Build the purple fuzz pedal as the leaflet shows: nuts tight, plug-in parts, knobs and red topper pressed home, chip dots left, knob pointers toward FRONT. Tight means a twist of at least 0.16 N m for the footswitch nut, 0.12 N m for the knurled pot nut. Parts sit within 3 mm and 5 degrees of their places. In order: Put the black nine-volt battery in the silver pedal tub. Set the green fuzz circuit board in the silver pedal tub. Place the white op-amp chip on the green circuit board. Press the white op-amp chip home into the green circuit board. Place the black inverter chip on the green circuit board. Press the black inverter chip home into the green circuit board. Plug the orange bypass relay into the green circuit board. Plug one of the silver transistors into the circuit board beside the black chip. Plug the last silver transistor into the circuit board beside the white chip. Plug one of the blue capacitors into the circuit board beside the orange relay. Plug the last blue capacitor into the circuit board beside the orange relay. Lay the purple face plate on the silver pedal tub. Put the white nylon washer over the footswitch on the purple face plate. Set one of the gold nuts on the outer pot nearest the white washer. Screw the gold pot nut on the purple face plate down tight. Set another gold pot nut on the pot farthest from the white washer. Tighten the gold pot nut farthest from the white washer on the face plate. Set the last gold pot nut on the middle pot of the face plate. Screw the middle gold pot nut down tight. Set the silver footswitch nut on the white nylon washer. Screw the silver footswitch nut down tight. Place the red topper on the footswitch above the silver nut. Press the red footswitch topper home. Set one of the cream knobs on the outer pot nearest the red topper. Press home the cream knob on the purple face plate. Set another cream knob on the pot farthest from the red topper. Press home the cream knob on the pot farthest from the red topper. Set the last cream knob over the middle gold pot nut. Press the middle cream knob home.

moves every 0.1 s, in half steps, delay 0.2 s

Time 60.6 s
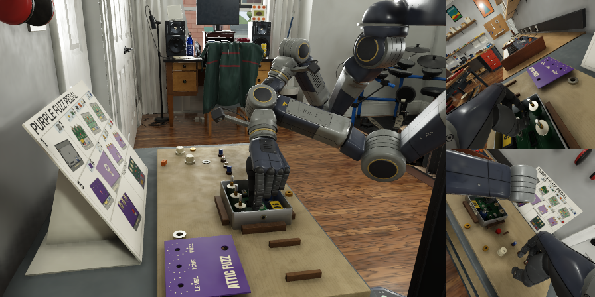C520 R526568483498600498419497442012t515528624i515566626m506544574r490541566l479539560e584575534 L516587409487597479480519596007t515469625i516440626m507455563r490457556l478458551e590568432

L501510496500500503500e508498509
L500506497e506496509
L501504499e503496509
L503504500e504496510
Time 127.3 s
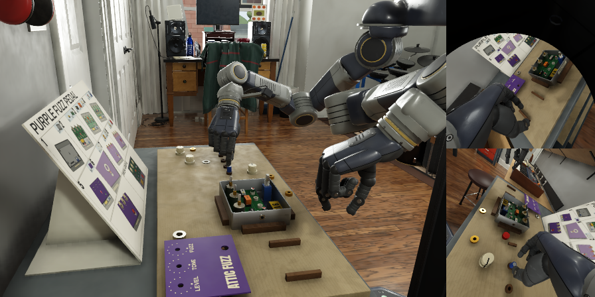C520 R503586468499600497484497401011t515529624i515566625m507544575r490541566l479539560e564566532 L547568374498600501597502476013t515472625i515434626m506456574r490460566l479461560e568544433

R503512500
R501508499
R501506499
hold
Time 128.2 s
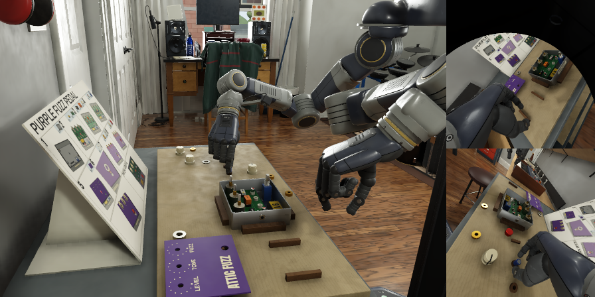C520 R503591468499600497484497401010t515530624i515566625m507544575r490541566l479539560e566568532 L547568374498600501597502476013t515472625i515434626m506456574r490460566l479461560e568544433

Rt500503500i500496500
Rt500503500i501496500
Rt500503500i501496500
Rt499501500i500497500
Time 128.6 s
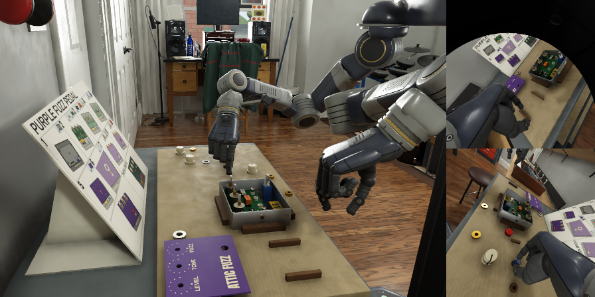C520 R503591468499600497484497401004t515534624i515560626m507544575r490541566l479539560e566568532 L547568374498600501597502476013t515472625i515434626m506456574r490460566l479461560e568544433

Rt500503499i500496498m500500499r500500499l500500499
Rt501508497i501491496m500500497r500500497l500500498
Rt501512496i502488495l501500497
Ri502489496m500500497r500500497
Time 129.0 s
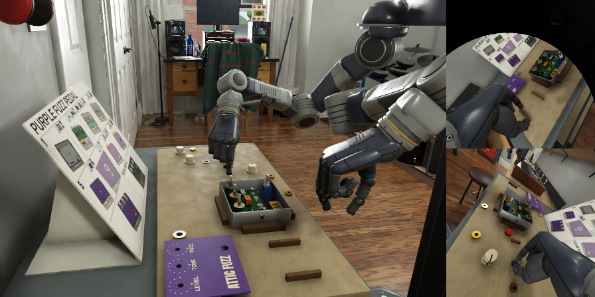C520 R503591468499600497484497401002t515534624i516558625m507544574r490540566l479539559e566568532 L547568374498600501597502476013t515472625i515434626m506456574r490460566l479461560e568544433

Rm500500497r500500497l501500497
R501496499m500500497r500500497
R501492499m500500497r500500497l500500498
R503488500t502511497m500500497r500500497l500500498
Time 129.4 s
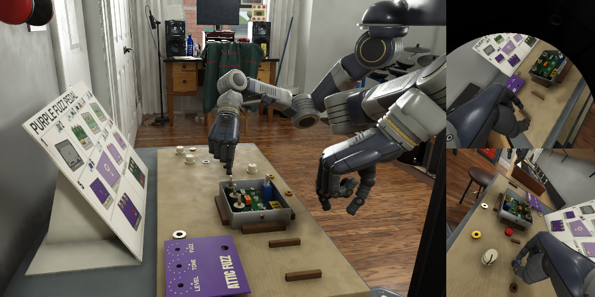C520 R503591468499600497484497401001t515535624i516557625m507544570r490540562l480539556e566568532 L547568374498600501597502476013t515472625i515434626m506456574r490460566l479461560e568544433

R503484500
R501480499m500500497r499501497l500501498
R501480499
R501482499t501511496m500500497l500501499
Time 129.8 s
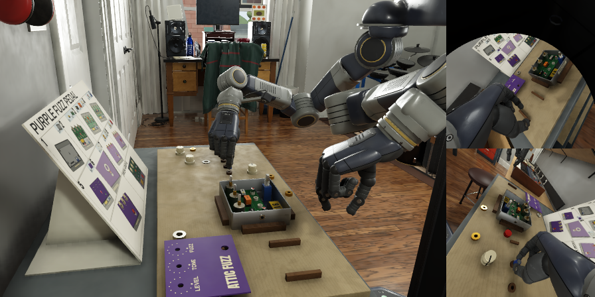C520 R503588468499600497484497401001t516535624i516557625m507544567r491540559l479539553e565567532 L547568374498600501597502476013t515472625i515434626m506456574r490460566l479461560e568544433

R501486499
R503490500m500501498r500502499l500501499
R503494500
hold
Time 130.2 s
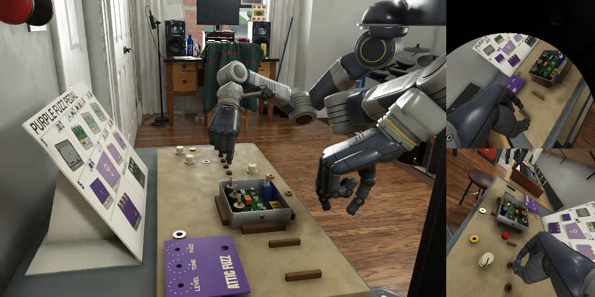C520 R503585468499600497484497401001t516535624i516557625m507544563r490541557l479540552e564566533 L547568374498600501597502476013t515472625i515434626m506456574r490460566l479461560e568544433

hold
hold
Re494478523
Re491456542
Re490448547
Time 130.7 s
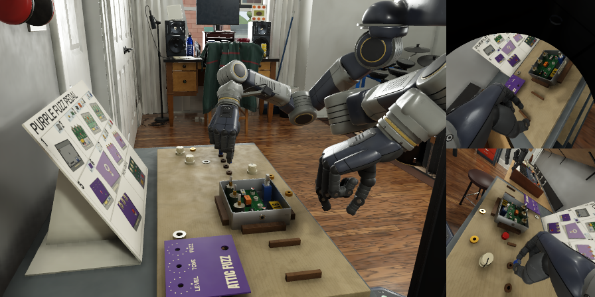C520 R503585468499600497484497401001t516535624i516557625m507545563r490543556l478541551e564565533 L547568374498600501597502476013t515472625i515434626m506456574r490460566l479461560e568544433

Re488444542
R503498497e488440539
Re488438534
Re487436530
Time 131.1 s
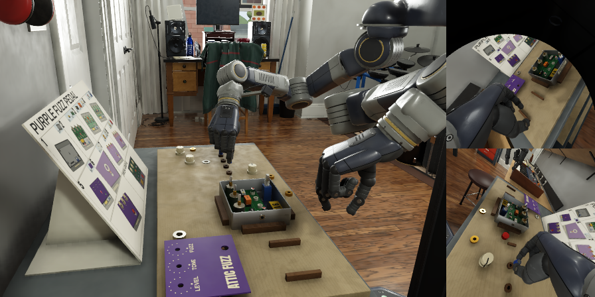C520 R503585468499600498484497401001t516535624i516557625m507545563r490543556l478541551e562555543 L547568374498600501597502476013t515472625i515434626m506456574r490460566l479461560e568544433

Re487432527
R503482497500504500500e487438518
R504458493500510500500e490456510
R510450473500526500500e493466507
